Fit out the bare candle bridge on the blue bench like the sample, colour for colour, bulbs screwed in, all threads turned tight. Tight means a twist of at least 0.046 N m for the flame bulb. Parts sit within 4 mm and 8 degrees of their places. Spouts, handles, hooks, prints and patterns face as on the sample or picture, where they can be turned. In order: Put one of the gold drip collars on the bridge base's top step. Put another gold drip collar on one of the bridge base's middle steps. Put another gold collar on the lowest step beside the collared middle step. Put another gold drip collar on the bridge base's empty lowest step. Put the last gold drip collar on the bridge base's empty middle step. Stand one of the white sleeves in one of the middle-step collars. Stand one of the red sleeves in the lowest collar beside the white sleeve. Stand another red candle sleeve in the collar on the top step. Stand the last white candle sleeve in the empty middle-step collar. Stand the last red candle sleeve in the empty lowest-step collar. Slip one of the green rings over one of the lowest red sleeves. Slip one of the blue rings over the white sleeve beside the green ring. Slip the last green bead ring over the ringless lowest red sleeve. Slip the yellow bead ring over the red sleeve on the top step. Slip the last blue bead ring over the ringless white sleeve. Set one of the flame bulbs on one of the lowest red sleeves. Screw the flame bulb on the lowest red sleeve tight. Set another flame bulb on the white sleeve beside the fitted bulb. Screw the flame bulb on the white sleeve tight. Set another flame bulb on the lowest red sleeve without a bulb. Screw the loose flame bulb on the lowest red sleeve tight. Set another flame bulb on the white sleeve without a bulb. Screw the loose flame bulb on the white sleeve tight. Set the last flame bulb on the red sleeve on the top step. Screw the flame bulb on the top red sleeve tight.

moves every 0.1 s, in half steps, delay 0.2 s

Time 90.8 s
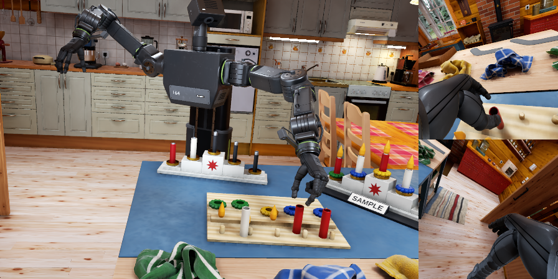C515 R378535586500600500457500410081t513490603i518589604m503590605r489590602l476588586e379486683 L563593461466592479447500585021t512484604i513437606m505463562r491466555l482467550e575533563

L500538504
L500526504
hold
hold
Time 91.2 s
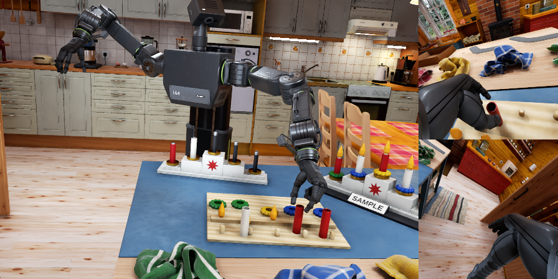C515 R378535586500600500457500410081t513490603i518589604m503590605r489590602l476588586e379486683 L563598462466592479447500585021t512484604i513437606m505463562r491466555l482467550e574536563

hold
hold
Lt500497500i500505499
Lt500492500i500510499
Lt500488500i500513500
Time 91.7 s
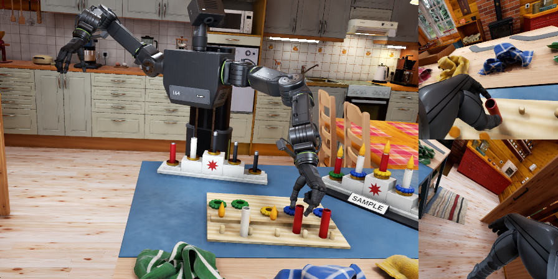C515 R378535586500600500457500410081t513490603i518589604m503590605r489590602l476588586e379486683 L563600462466591479447500585021t512484604i513437606m505463562r491466555l482467550e574537563

Lt500489500
Lt501496499i501504499
Lt501493497i501507496m500500498r500500498l500499498
L501496503t501490496i502511495m500500497l501500498
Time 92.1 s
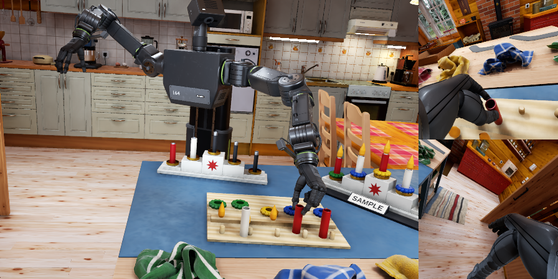C515 R378535586500600500457500410081t513490603i518589604m503590605r489590602l476588586e379486683 L563600462466591479447500585009t512476605i512446607m505463562r491466555l482467550e574537563

L499482502r500500497
L499464502499502502500t501488497m500500497l501499498
L498436504499506502500r500500498l501500498
Re499500497 L496416511499514502500m500500497r500500498e524464515
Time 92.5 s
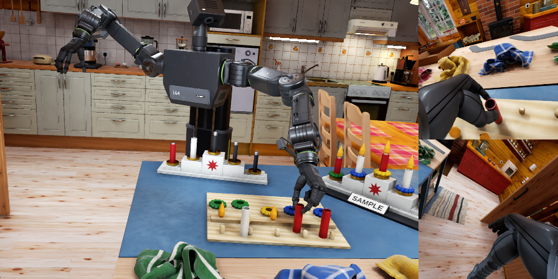C515 R378535586500600500457500410081t513490603i518589604m503590605r489590602l476588586e379486683 L563599462466592479447500585008t513476604i513447605m505463559r491466553l482467548e574537563

L483406536500522500500r500500498l500500498
L467406564500532500500
L452416592500540500500m500500498r500500498l500500498
L443428608500546500500
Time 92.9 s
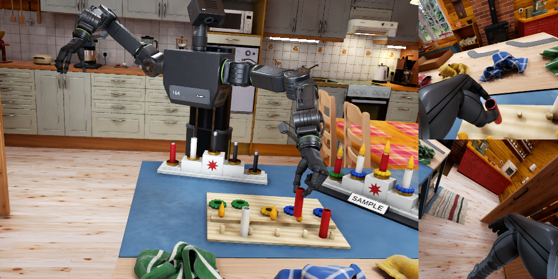C515 R378535586500600500457500410081t513490603i518589604m503590605r489590602l476588586e379486683 L561587464464591481454500589008t513475604i513447605m505463556r492466551l482467546e578532565

L438438619500552500500m500500498r500499498l500499498
L434444621500558500500
L433448623502564501500m500499498
L433450623502570501500
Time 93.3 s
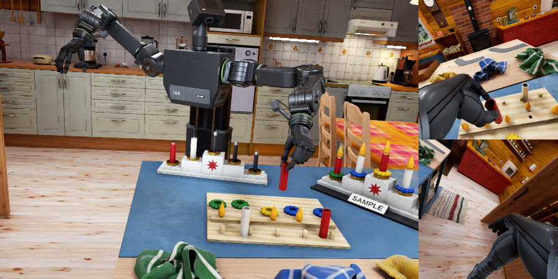C515 R378535586500600500457500410081t513490603i518589604m503590605r489590602l476588586e379486683 L553576480461591490476501597008t513475604i513447605m505463554r492466549l482466544e590528576

L432454625502576501500t500489497r500499499l500499500
L432456625501580503500
L432458625501582503500
L432458625501584503500
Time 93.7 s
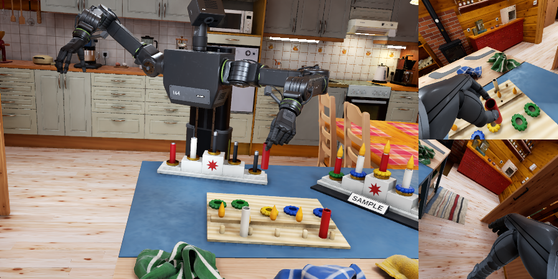C515 R378535586500600500457500410081t513490603i518589604m503590605r489590602l476588586e379486683 L543569499460592505512500599008t513475604i513447605m505462553r492465548l482465543e598531586

L431460626502582501500
L428462627502578501500
L428462627502574501500
L430464628502568501500
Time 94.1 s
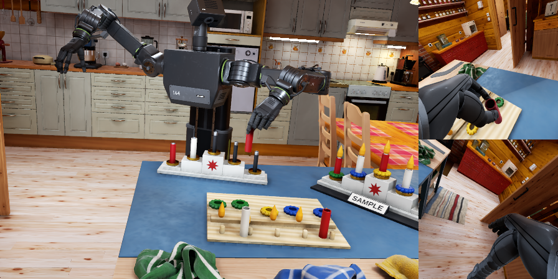C515 R378535586500600500457500410081t513490603i518589604m503590605r489590602l476588586e379486683 L532563518466592521552500585008t512475604i513447605m505462553r492465548l482465543e601532590

L430468628502562501500
L430472628502556501500
L434480621502548501500
L440486613502540501500
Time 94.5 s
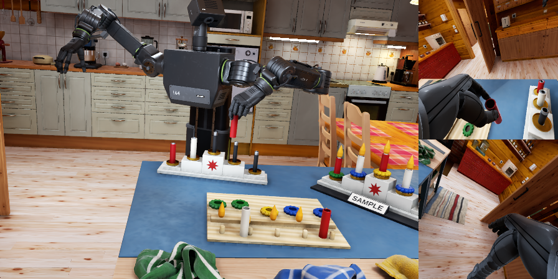C515 R378535586500600500457500410081t513490603i518589604m503590605r489590602l476588586e379486683 L520557540476592532581500559008t512475604i513447605m505462553r492465548l482465543e602531591

L449496598502532501500
L459504580502526501500
L468512558502518501500
L479518539502514501500
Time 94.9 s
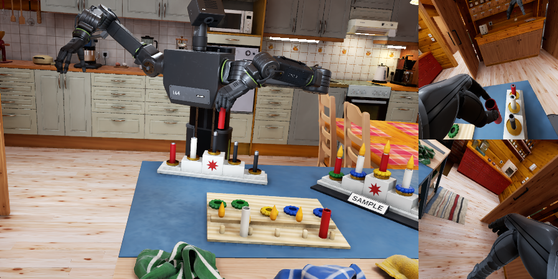C515 R378535586500600500457500410081t513490603i518589604m503590605r489590602l476588586e379486683 L513556554482592536590500544008t512475604i513447605m505462553r492465548l482465543e601531590

hold
L496508511
hold
hold
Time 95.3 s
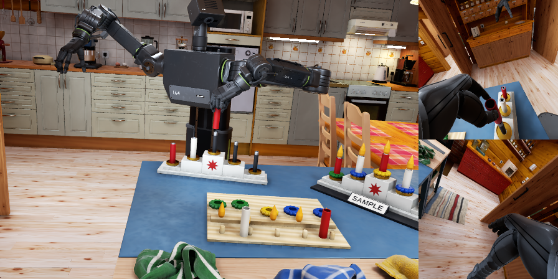C515 R378535586500600500457500410081t513490603i518589604m503590605r489590602l476588586e379486683 L510558560485591538593500537008t512475604i513447605m505462553r492465548l482465543e601531590

hold
hold
hold
L502500501
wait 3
L499506502500500496500
L499510502501500494500t502489497r500499499
L499512502
